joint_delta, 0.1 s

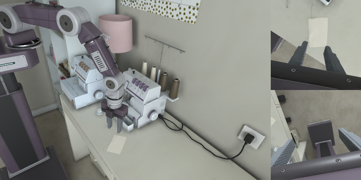R joints -29 24 84 0 72 29, 407 9 506, 0 0 -100, 0 -100 0, 110. L joints 30 78 72 0 31 84, 445 406 130, -1 0 -100, 92 39 -1, 42. Torso joints 849. Camera 939 96 740, -63 54 -56, 62 78 6

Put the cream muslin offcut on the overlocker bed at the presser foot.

L487555437495503607500
